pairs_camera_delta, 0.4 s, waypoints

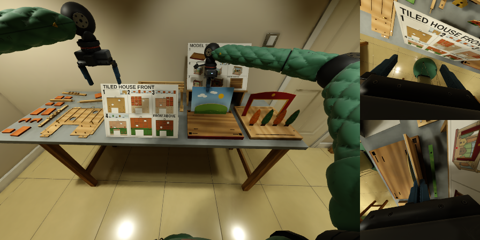R 177 -199 773, -1 86 52, 3 -52 86, 4. L -331 -169 530, 0 76 65, 100 -6 7, 110. Base. Camera 517, 0 -76 -65

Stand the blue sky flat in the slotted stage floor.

R: position x=-1 y=+1 z=+1 rotation rx=+0.0 ry=+0.0 rz=-0.1 grip=-3 | L: position x=+0 y=+0 z=+0 rotation rx=+0.1 ry=+0.0 rz=+0.0
